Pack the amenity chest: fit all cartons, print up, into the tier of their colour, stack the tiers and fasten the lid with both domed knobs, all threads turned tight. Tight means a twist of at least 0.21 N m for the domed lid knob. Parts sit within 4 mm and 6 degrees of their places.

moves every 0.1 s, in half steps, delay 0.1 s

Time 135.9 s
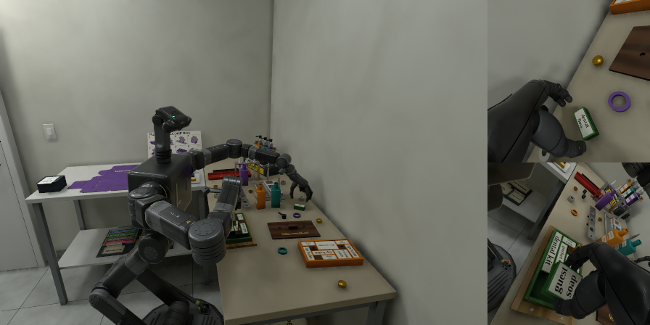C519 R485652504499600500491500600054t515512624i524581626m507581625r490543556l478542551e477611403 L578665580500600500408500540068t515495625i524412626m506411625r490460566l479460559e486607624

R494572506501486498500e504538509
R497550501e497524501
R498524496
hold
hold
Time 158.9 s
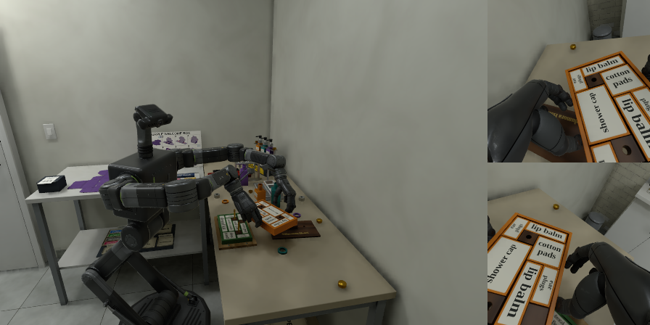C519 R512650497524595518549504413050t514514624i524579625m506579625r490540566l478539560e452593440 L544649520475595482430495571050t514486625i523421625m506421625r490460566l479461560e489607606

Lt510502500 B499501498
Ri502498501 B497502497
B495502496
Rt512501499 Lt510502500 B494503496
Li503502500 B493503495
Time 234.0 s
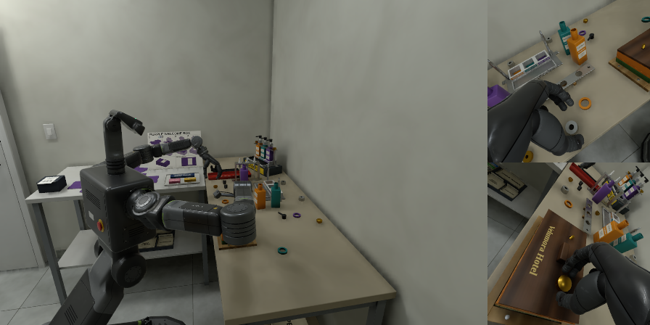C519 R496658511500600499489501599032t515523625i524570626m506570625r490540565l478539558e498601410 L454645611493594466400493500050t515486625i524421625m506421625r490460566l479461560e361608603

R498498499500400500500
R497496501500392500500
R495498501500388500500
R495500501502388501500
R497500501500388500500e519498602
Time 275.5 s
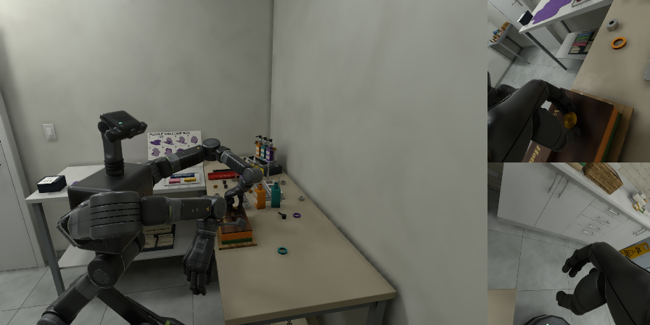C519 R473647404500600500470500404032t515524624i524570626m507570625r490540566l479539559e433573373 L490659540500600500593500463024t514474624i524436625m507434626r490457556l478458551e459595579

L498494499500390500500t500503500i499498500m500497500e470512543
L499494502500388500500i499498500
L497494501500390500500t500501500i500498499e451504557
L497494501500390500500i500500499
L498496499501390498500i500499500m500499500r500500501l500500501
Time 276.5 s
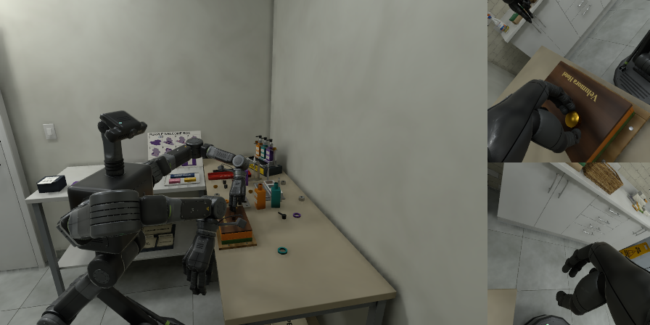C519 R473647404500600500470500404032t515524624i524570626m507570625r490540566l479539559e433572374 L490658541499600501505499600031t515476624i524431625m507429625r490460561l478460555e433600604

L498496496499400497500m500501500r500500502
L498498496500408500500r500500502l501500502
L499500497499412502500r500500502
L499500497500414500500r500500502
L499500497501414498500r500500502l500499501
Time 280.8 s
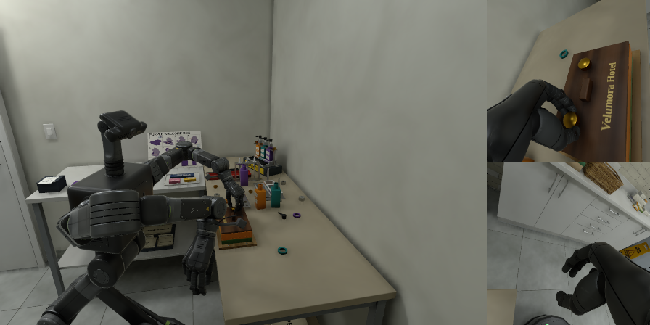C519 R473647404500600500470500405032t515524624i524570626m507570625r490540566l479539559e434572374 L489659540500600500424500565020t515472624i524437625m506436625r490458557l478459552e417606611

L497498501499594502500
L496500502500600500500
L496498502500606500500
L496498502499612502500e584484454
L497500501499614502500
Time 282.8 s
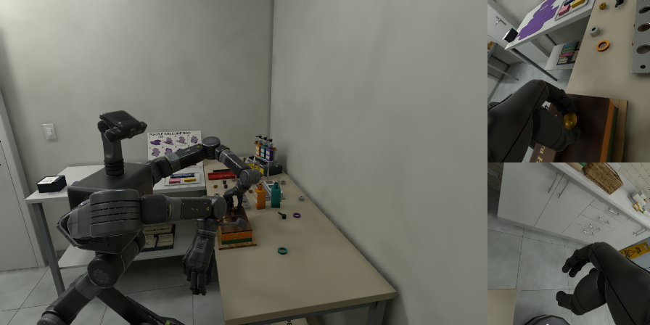C519 R473647404500600500470500404032t515524624i524570626m507570625r490540566l479539559e433572374 L489659541499600500579500439020t515473624i524438625m507437626r490457556l478458551e460593578

L498496499500464500500t500501500i500499500m500499500
L498496499501430498500t500501500i500499500m500499500e494508510
L498494499501400498500t500502500i500498500m500499500
L498494499500384500500t500503500i500498500m500499500e472506537
L497492501500380500500t500504500i500496500m500497499
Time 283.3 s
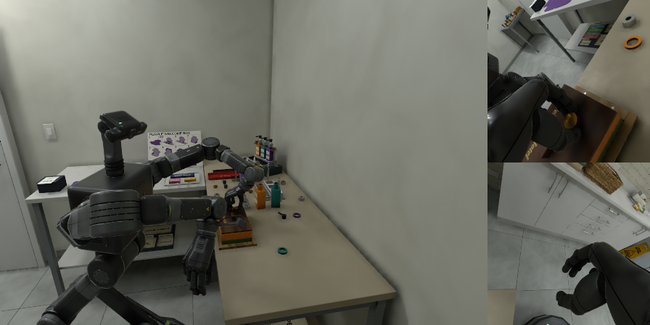C519 R473647404500600500470500404032t515524624i524570626m507570625r490540566l479539559e433572374 L489659541500600500595500469024t515475624i524436625m507435626r490457556l478458551e458594580

L497494501500380500500t500502500m500497499
L497494501500380500500e438510566
L497496501498382499500t500499500i500498500m500497500r500501502l500501502
L498496499498380499500r500503504l500501503e419506568
L496498500500380500500r500502506l500501503
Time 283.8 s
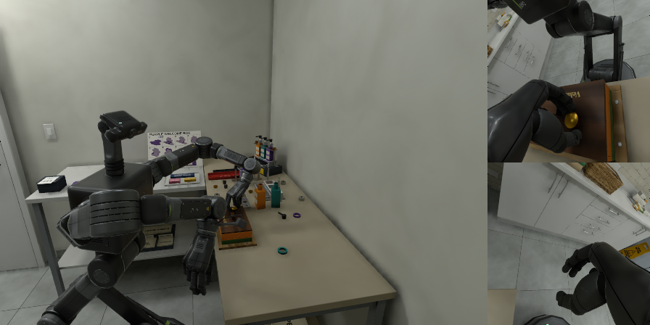C519 R473647404500600500470500404032t515524624i524570626m507570625r490540566l479539559e433572374 L490658541500600501575500566031t514478624i524432626m507432625r490457556l478458551e445597595

L497496498500382500500i499499500r500501504l501502505
L497498498501388498500m499500500l501501503
L499498497501392498500r500500502l500500503
L499496497500398500500r500500502l500500502
L498496496498406499500r500500502
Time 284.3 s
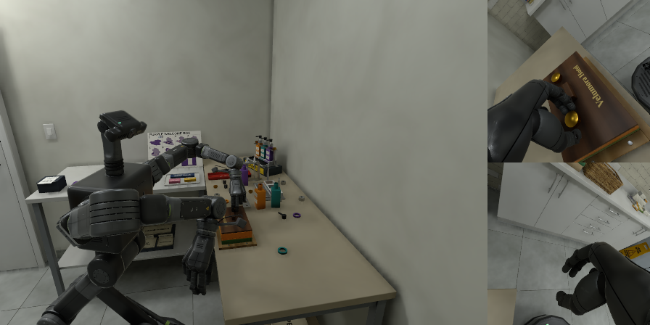C519 R473647404500600500470500404032t515524624i524570626m507570625r490540566l479539559e433572374 L489658541500600501485499599032t515477624i523430626m506430625r490459562l478460556e424601608

L497498498500412500500r500500502
L497500498500414500500r500500502l501500501
L498500499500414500500
L501500498501412498500l500501501
L501500498501408498500
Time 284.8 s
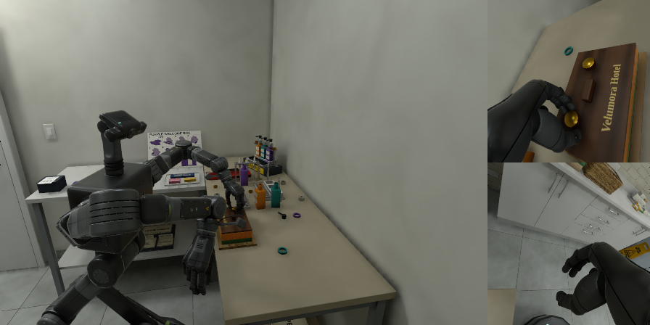C519 R473647404500600500470500404032t515524624i524570626m507570625r490540566l479539559e433572374 L489658541499600500416499554032t515477624i523430626m506430625r490460566l479460559e416605612

L501500498500404500500
L501500498500396500500
L501500498500388500500
L499502497502382501500
L501502498502378501500
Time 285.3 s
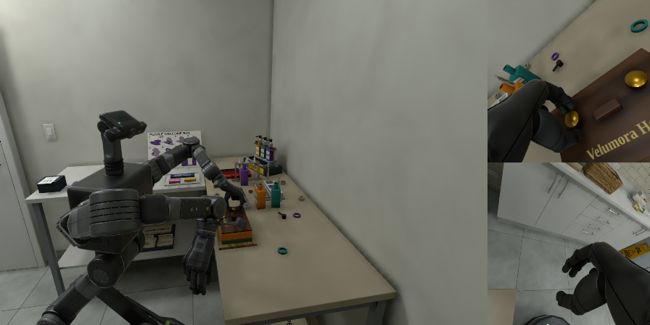C519 R473647404500600500470500404032t515524624i524570626m507570625r490540566l479539559e433572374 L489659541500600499404499472032t515477624i523430626m506430625r490460566l478461560e431599605

L499500497503408499500
L498498499503452499500
hold
hold
hold
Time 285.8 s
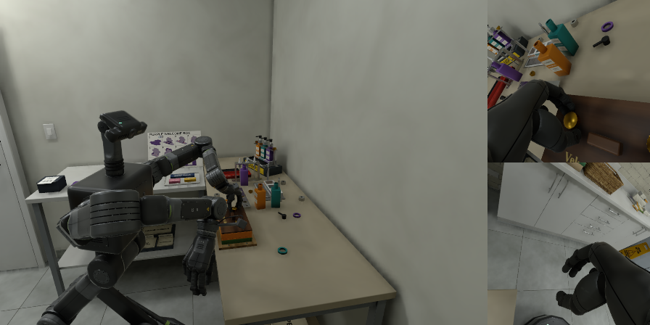C519 R473647404500600500470500404032t515524624i524570626m507570625r490540566l479539559e433572374 L490659541501600500439500421032t515477624i523430626m506430625r490460566l478461560e447595593

hold
Lt500499500i500501500
Lt500495500i500505500m500505500
Li500505500
Lt500495500i500506500m500505500
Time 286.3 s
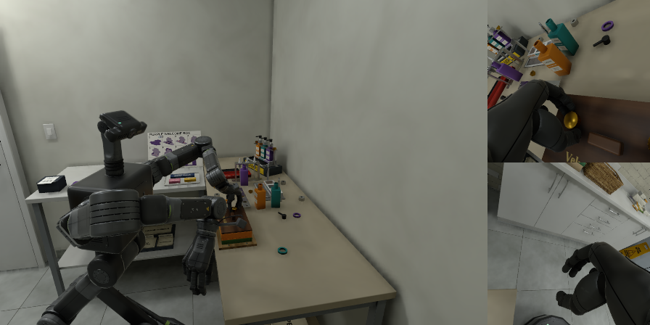C519 R473647404500600500470500404032t515524624i524570626m507570625r490540566l479539559e433572374 L490659541500600500439500421029t515475624i523432626m506431625r490460566l478461560e447595593

L498498499t500501500i500506500m500505500
Lt500501500i500506500m500505500
Li500500499m500505500
Lt501493499i500503499m500501499
Lt501488497i499504498m500502498r500500498l501499498
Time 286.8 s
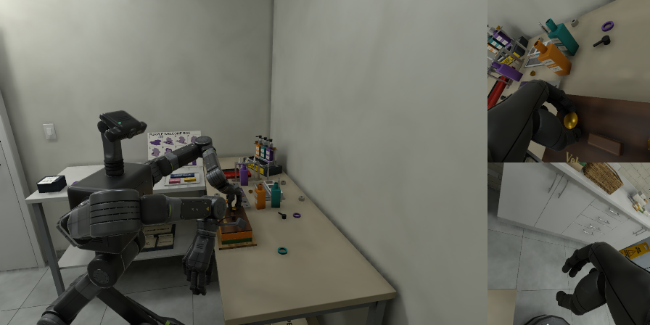C519 R473647404500600500470500404032t515524624i524570626m507570625r490540566l479539559e433572374 L490659541500600500439500421023t515476625i524438626m506438626r490460566l478461560e447595593

Li499505499r500500497
Lt501490498r500500497l501499497
L497498501500528500500t501491498r500500497
L497498501499570502500r500500497l500500498e442506547
L497498501499600502500i499506498m500504499r500500497l500500498
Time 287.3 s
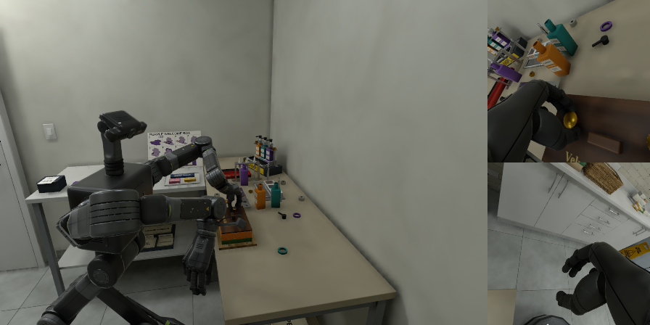C519 R473647404500600500470500404032t515524624i524570626m507570625r490540566l479539559e433572374 L490659540500600500434500425021t515473624i524437626m506437625r490460562l479460556e446596594

L497498501500612500500t500491498r500500497l500500498
L497498501498610499500t500490498i499507498l500499498
L498498499498606499500t499489497m500504498r500499497l500499498e407534548
L498498499498598499500t499488497i499508498m500505498l500499498
L498498499498594499500t499489497l500499498
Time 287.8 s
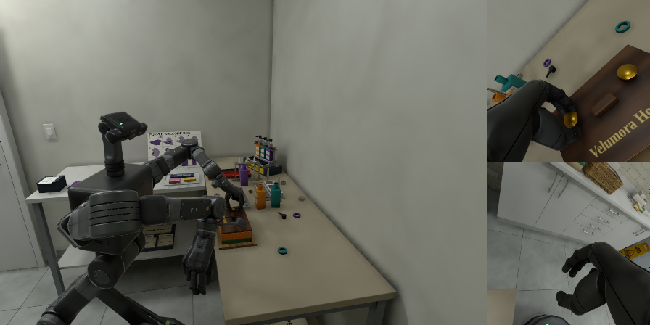C519 R473647404500600500470500404032t515524624i524570626m507570625r490540566l479539559e433572374 L490659541499600500400499504020t516472624i524437626m506437625r490459558l479459553e424603609

L498498499498590499500r499499499
L498498499498586499500
L498498499498586499500
L498498499500586500500r500499499
L498498499499590502500
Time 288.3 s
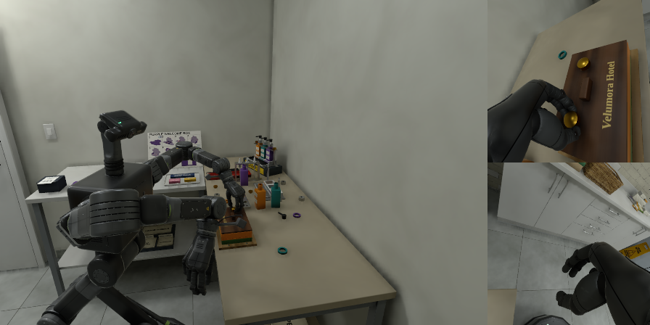C519 R473647404500600500470500404032t515524624i524570626m507570625r490540566l479539559e433572374 L490659541500600500431500573020t515472624i524437626m506437625r490458556l478458551e417606611

L498498499499596502500
L497498501499602502500
L497498501499610502500
L498498499501614503500e590488448
L498498499501614503500
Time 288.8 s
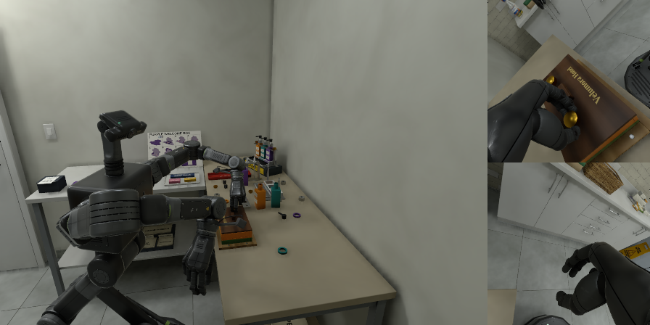C519 R473647404500600500470500404032t515524624i524570626m507570625r490540566l479539559e433572374 L490660541500600500508500600020t515472624i524436626m506436625r490457556l478458551e431604606

L496500500502616501500e586490436
L493500500500616500500i498511497e578486434
L495498501502614501500e570480432
L496498502502614501500
L498498503502614501500t503490498i499509497e551490440
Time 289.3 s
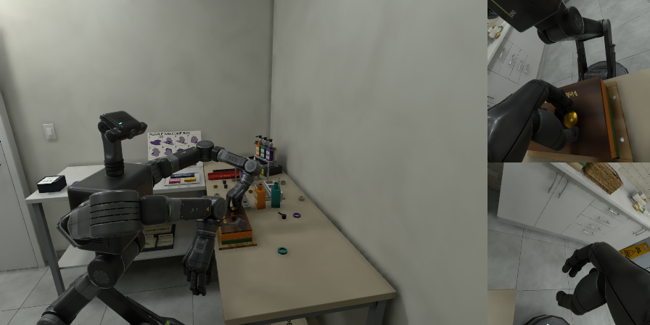C519 R473647403500600500470500404032t515524624i524570626m507570625r490540566l479539559e433572374 L490660540500600499587500549019t513471624i524437626m506438625r490457556l478458551e450600591

Re502506497 L498500503500614500500
L499500502501616498500e532476454
L499498502501612498500e517460463
L501498503503582499500t504489498
L501498503502540501500
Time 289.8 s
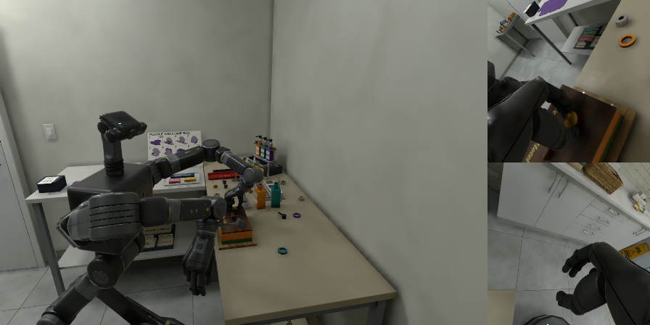C519 R473647403500600500470500404032t515524624i524570626m507570625r490540566l479539559e434573373 L489660540500600499589500455019t513472624i524437626m506438625r490457556l478458551e459595579

L501500503500510500500
hold
hold
L499498502501482498500t503493498i499505498m500502499e497494501
L499496502501462498500t501498500i500501500m500501500
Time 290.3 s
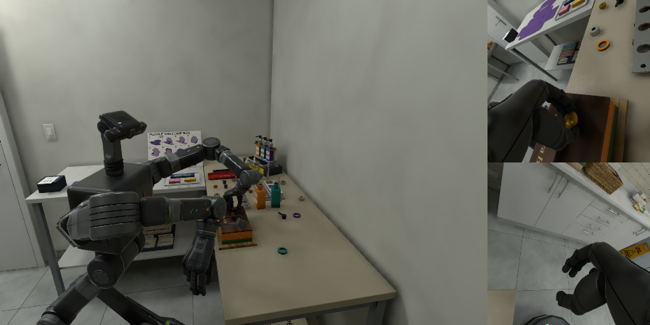C519 R473647403500600500470500404032t515524624i524570626m507570625r490540566l479539559e434573373 L489660540499600500579500439019t513472624i524438626m506439625r490457556l478458551e460594578

L499496502500432500500t500501500i500499500m500499500
L499494502498406499500t501501500i500498500m500499500e483510525
L499494502500390500500t501501500i500498500m500498500
Re500500500 L498492499500386500500t501502500i500497500m500498499e468506544
L498494499500388500500t501504500i500494500m500495499r500501502l500501501e458508552
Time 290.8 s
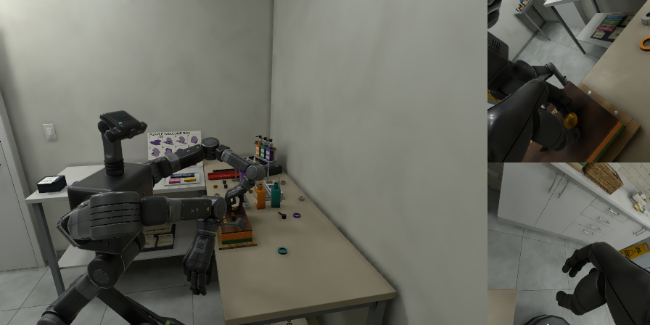C519 R473647404500600500470500404032t515524624i524570626m507570625r490540566l479539559e434573373 L489659541500600500600500495024t513475624i524435626m506435626r490457556l478458551e457595582

L498494499499388497500t501503500r500503503l500500503
L498494499498390499500t501501500i500497500r500502506l500501504e438510563
L498496499500390500500t501499500r500501504
L498496499500390500500l501502505e422510563
L497498498500388500500r500500502l501502503
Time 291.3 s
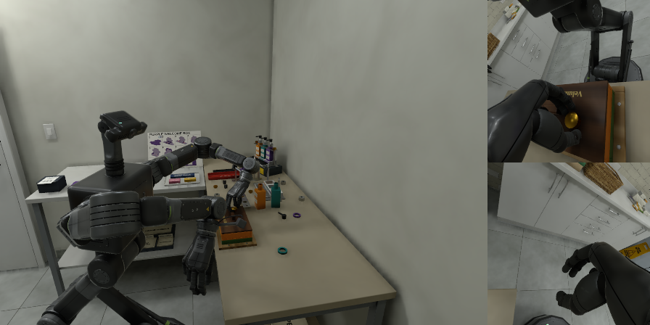C519 R473647404500600500470500404032t515524624i524570626m507570625r490540566l479539559e434573373 L490658541500600500562500578032t514477624i524430626m506430625r490460561l478459555e444597596

L497498498499390497500m500500501r500500502l501501503
L498500499500392500500r500500502e418520545
L498498499500396500500r500500502
L499496497500402500500r500500502l500500501
L498496496498410499500
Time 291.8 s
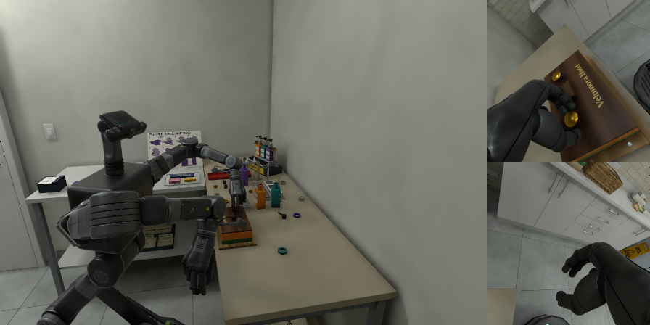C519 R473647404500600500470500404032t515524624i524570626m507570625r490540566l479539559e434573373 L490658541499600501481499598032t515477624i524430626m506430626r490460564l479461559e424601609

L498500496500412500500
L498500496500414500500
L499500497501412498500
L500500500501410498500e515500497
L501500498500408500500
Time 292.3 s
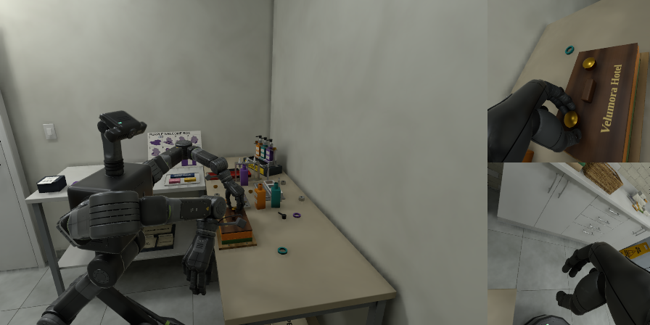C519 R473647404500600500470500404032t515524624i524570626m507570625r490540566l479539559e434573373 L489659541499600500414499551032t515477624i524430626m506430626r490460565l479461560e416605611

L501502498500404500500
L501500498500398500500
L501502498500392500500
L501500498502390501500
L501500498502390501500
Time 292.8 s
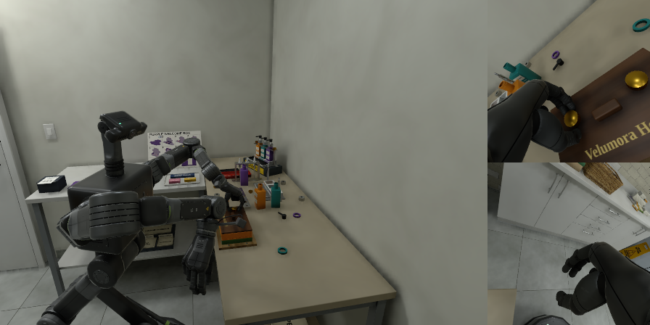C519 R473647404500600500470500404032t515524624i524570626m507570625r490540566l479539559e433573373 L489660541500600499404499470032t515477624i524430626m506430626r490460565l479461560e431599605

L498498499502404501500e582474430
L498498499502442501500
hold
hold
hold
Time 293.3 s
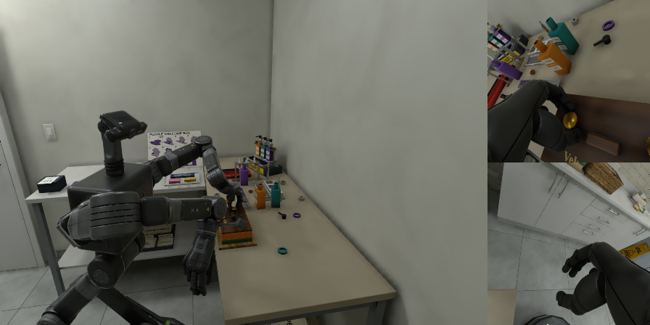C519 R473647403500600500470500404032t515524624i524570626m507570625r490540566l479539559e434573373 L490660540500600500440500420032t515477624i524430626m506430626r490460565l479461560e447595592

hold
hold
Lt500495500i500505500m500505500
Li500506500
Lt500495500i500506500m500506500
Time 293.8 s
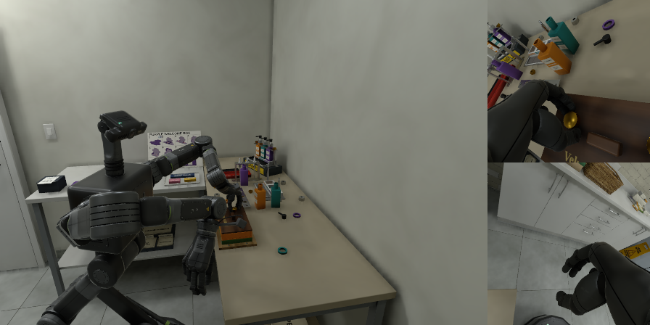C519 R473647404500600500470500404032t515524624i524570626m507570625r490540566l479539559e434573373 L490660540500600500440500420027t515474625i524432626m506433626r490460565l479461560e447595592

Lt500500499i500506500m500506500
Lt500501500i500504500m500506500
Lt500496499i499502499m500501499
Lt501490498i499503498m500502498r500499499l500500499
Lt501486497i499505498m500503498r500500497l501500497
L497498498500516500500m500505498r500500497
L497498501500556500500i499506498r500500497l501499497
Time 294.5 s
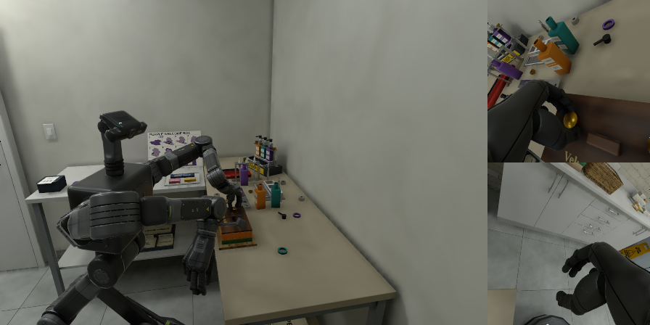C519 R473647404500600500470500404032t515524624i524570626m507570625r490540566l479539559e434573373 L490660541500600500440499420020t515472624i524436625m506437625r490460564l479461559e447595592

L497498501500592500500i499507498r500500497l501500497
L497498501500610500500r500500497l500500498
L497498501498612499500r500500497l500500498
L497498501498608499500e398534552
L497498498499604497500r500499498l500499498
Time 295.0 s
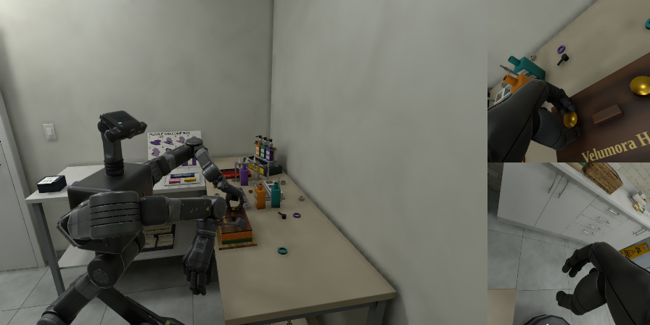C519 R473647404500600500470500404032t515524624i524570626m507570625r490540566l479539559e434573373 L490660541499600500402499479020t515471624i524436625m506437625r490460559l479461554e430601606

L497498498498596499500
L498498499498588499500
L498498499498584499500r500499499l500499499
L497498498498584499500
L497498498499584502500
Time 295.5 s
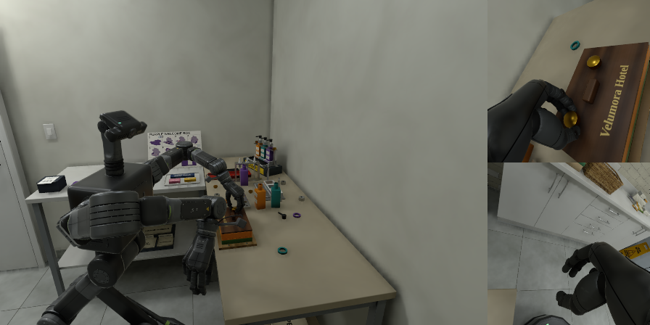C519 R473647404500600500470500405032t515524624i524570626m507570625r490540566l479539559e434573373 L490660541500600500417500556020t515471624i524436625m506437625r490459557l478459552e417606611

L497498501499588502500r499499499l500499499
L497498501499592502500
L496498500500598500500
L497498498500606500500
L497498498499612502500
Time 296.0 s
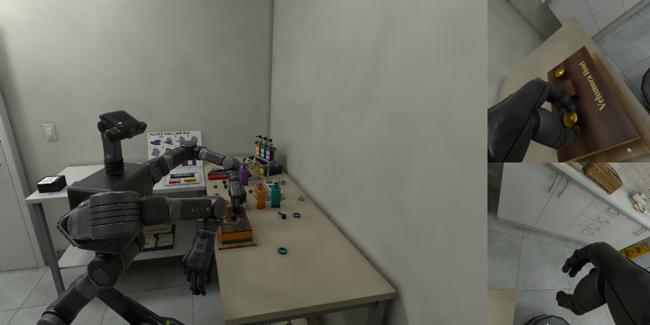C519 R473647404500600500470500404032t515524624i524570626m507570625r490540566l479539559e434573373 L490660541500600500479500598019t515471624i524435626m506437626r490458556l478458551e424605609

L496498500501616503500e590486446
L496498500502616501500
L494500499502616501500e582486434
L496500500500614500500e573484434
L497498501500614500500
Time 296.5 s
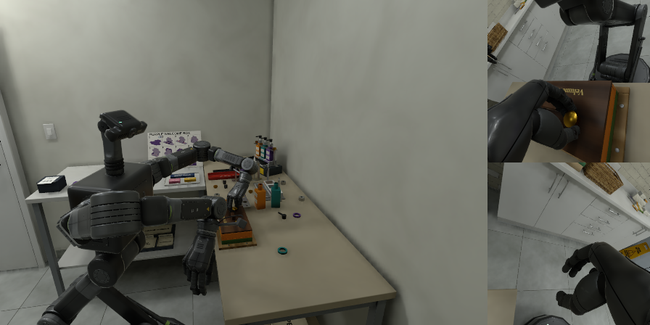C519 R473647404500600500470500404032t515524624i524570626m507570625r490540566l479539559e434572373 L490660540500600500562500579019t515470624i524435626m506437626r490458556l478458551e445602596

L497498501503616499500e555486437
L497498501503614499500
L497498501500614500500e535480451
L497498501500614500500e522472462
Re502502501 L499498502500600500500e514460469
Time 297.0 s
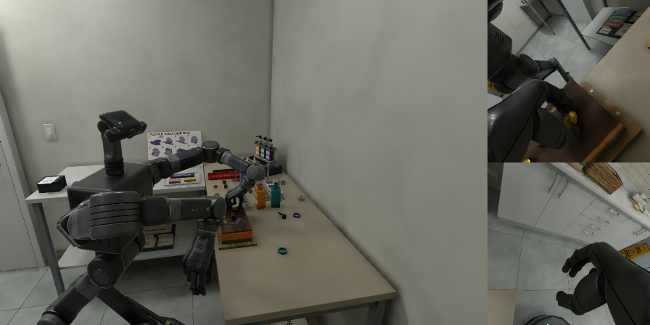C519 R473647403500600500470500404032t515524624i524570626m507570625r490540566l479539559e433573373 L489660540500600500598500482019t514471624i524436625m506437625r490458556l478458551e458599582

L499498502500560500500
L499498502500522500500
hold
L499498502500500500500
hold
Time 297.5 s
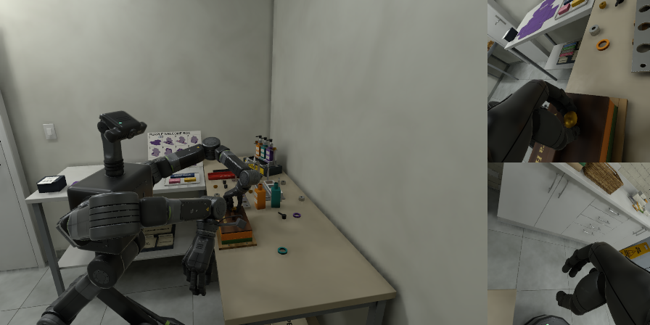C519 R473647403500600500470500404032t515524624i524570626m507570625r490540566l479539559e434573373 L489660540500600500580500439019t514471624i524436625m506438625r490458556l478458551e460593578

Lt502490497i499506498r500499500
L499498502500486500500t501496499i500503499m500502499
L499496502500470500500t500501500i500499500m500499500r500501500
L499496502500438500500r500501500e491504511
L497494501498406499500t501501500i500498500m500498500
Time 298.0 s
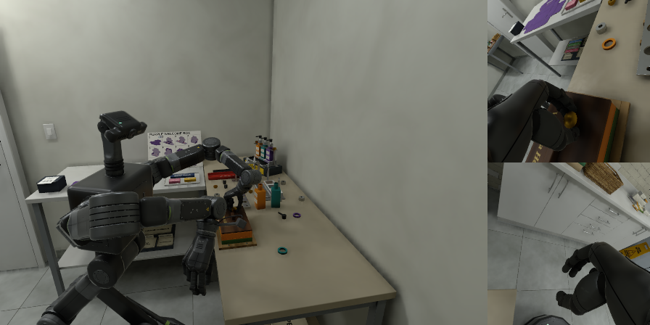C519 R473647403500600500470500404032t515524624i524570626m507570625r490540566l479539559e434573373 L489660540499600500584501446021t513473624i524436625m506437625r490457556l478458551e460594578

L497494501500384500500t501501500i500497500m500498500e478510538
L497494501500378500500t501503500i500496500m500497500
Re501498503 L498494499500378500500t501504500i500496500m500495499r500500503l501502502e455506557
L498494499498378499500t501502500r500501504l500501503
L498492499498380499500m500498500r500501507l501502505e430504568
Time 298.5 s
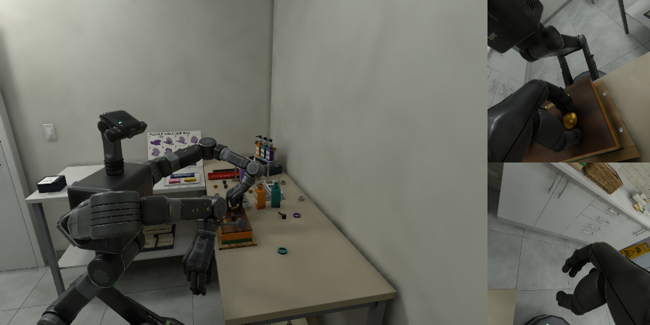C519 R473647404500600500470500404032t515524624i524570626m507570625r490540566l479539559e434572373 L489659541500600501590500543031t514477624i524431625m506431625r490458558l478459552e453596587

L498494499498378499500l500501503
L498496499500378500500r500500504
L498498499500380500500l500500502
L499498497499384497500r500500502e410516552
L500500496501388498500
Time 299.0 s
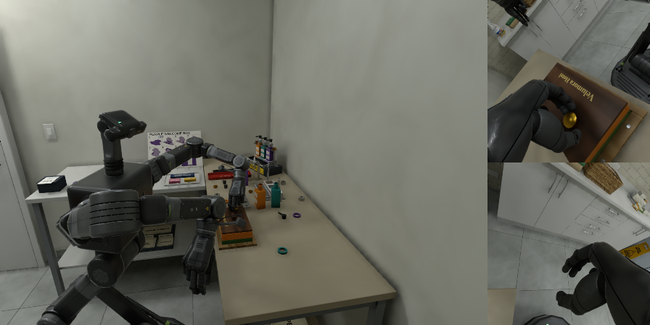C519 R473647404500600500470500404032t515524624i524570626m507570625r490540566l479539559e434572373 L489658541499600500509500600032t515477624i524430625m507430625r490459564l478460557e433599604

L500498496500398500500m499500500l500500502
L499496497498406499500
L497496498500412500500l501500501
L497498498500414500500
L499500497500412500500m501500500
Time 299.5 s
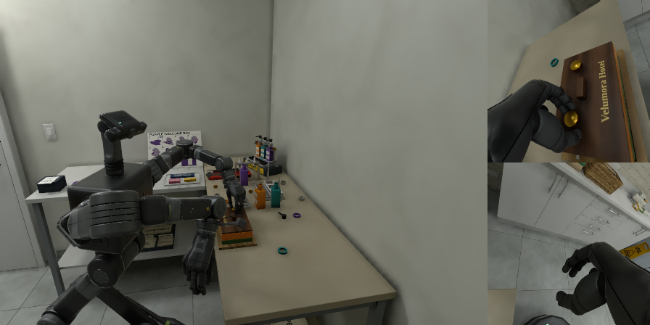C519 R473647404500600500470500404032t515524624i524570626m507570625r490540566l479539559e434572373 L489659541499600500432499574032t515477624i524430625m506430625r490459566l479460559e418604611

L499500497500412500500e510506499
L499500497500410500500
L501500498501406498500
L503500499501400498500
L501502498502390501500
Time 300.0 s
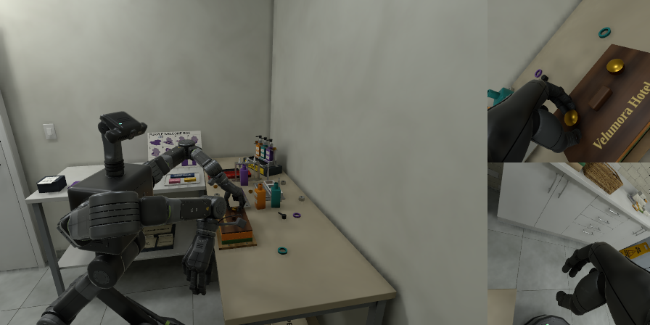C519 R473647404500600500470500404032t515524624i524570626m507570625r490540566l479539559e433573373 L489659541500600500400500506032t515477624i524430625m507430625r490459566l479460559e421603610

L499502497502382501500
L501502498502378501500
L501500498503396499500
L498498499503438499500
hold
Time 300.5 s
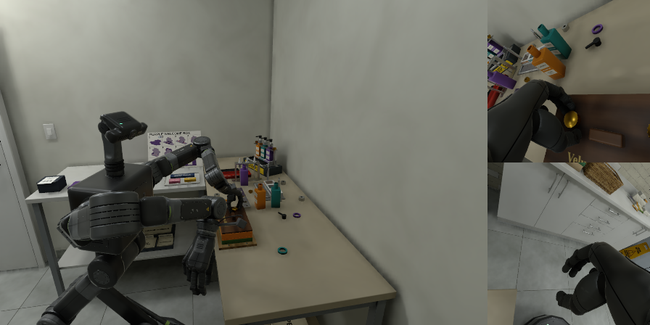C519 R473647404500600500470500404032t515524624i524570626m507570625r490540566l479539559e433573373 L490660541500600500431500428032t515477624i524430625m507430625r490459566l479460559e445596595

hold
hold
hold
hold
Lt500495500i500504500m500505500
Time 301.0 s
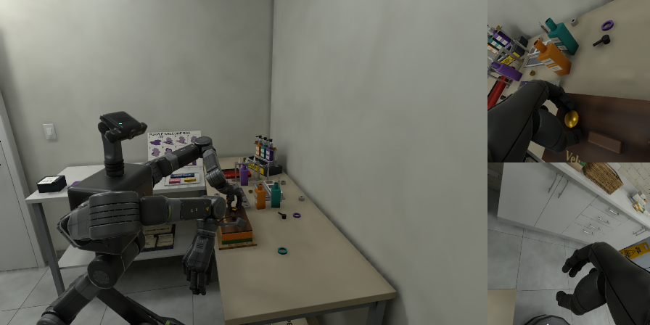C519 R473647404500600500470500404032t515524624i524570626m507570625r490540566l479539559e433573373 L489660541500600500439500421032t515477624i524430625m507430625r490459566l479460559e447596593

Li500505500
Lt500495500i500505500m500505500
Lt500496500i500505500m500506500
Lt500501500i500503500
Lt500501500i499500500m500506500
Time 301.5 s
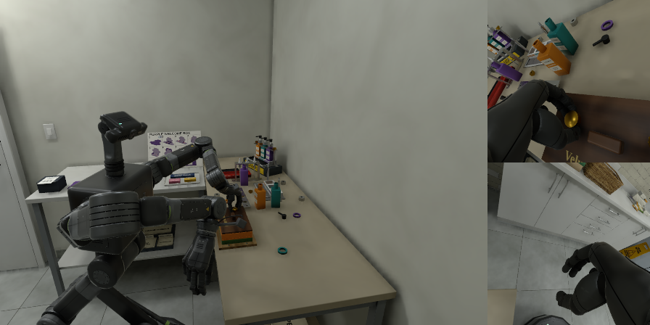C519 R473647404500600500470500404032t515524624i524570626m507570625r490540566l479539559e433573373 L489660541500600500439500421022t515472625i524435626m507436626r490459566l479460559e447596593

Lt501488497i499506498m499505498
Lt502475492i498513496m499510494r500500497l500500498
Lt503469488i498516494m499513492
Lt503475491i498513496m499511495r500500497l501500497
L498498499500516500500r500500497
L498498499499556502500l501499498e455506541
L498498499497592501500t503475491i497514495r500500497l500500498
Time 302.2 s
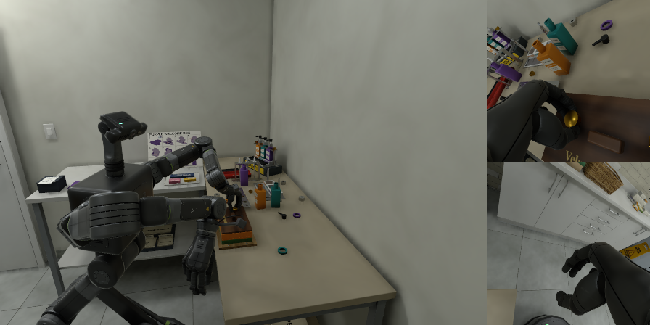C519 R473647404500600500470500404032t515524624i524570626m507570625r490540566l479539559e433573373 L489660541500600501436500423017t515470624i525436625m505440625r490460562l479460556e447596593

L498498499498608499500
L497498498498612499500t503471489i497517494m500513494r500499497l500500498
L497498498500608500500t504468487i497519493m500514493l500499498
L497498498500604500500t504467485i497520492m500515492r500499498l500499498
L497498498498596499500r500499498
